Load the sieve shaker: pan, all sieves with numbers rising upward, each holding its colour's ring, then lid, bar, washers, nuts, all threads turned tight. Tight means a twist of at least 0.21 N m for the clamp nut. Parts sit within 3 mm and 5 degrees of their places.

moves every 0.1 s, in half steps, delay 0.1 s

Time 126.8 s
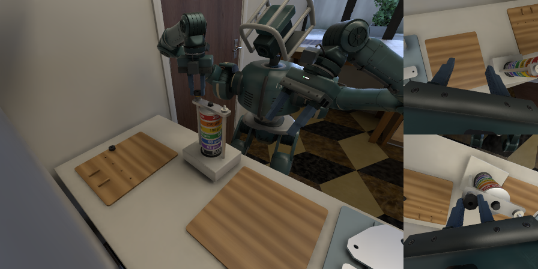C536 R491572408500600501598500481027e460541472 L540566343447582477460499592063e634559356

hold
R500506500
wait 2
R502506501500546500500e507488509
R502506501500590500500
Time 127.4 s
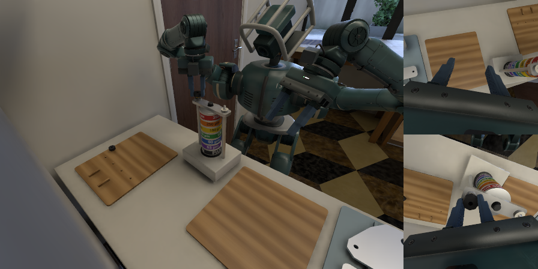C536 R491572407500600500597500477027e459542472 L540566343447582477460500592063e634559356

R502506501502608501500e518478515
R502506501500610500500
R502506501500610500500e520476516
R502506501501610498500
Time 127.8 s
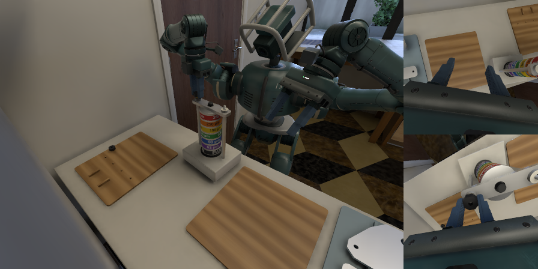C536 R491572408499600500552501414027e463537475 L540566343447582477460500592063e633559356

R502506501501610498500e524474516
R503506499501610498500e517480511
R503506499500612500500e507492505
R503506499500610500500e500500500
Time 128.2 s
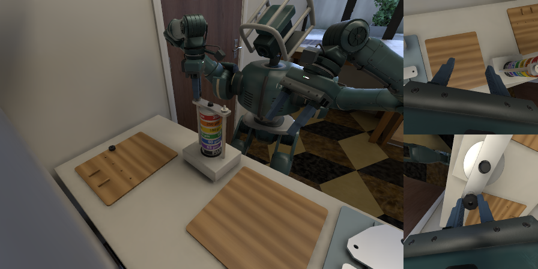C536 R491572408499600500473500404027e467532478 L540565344447582477460500592063e634559356

R503506499501610498500e498502499
R503506499501612498500e500502500
R503506499500610500500e500502500
R503506499500610500500e498502499
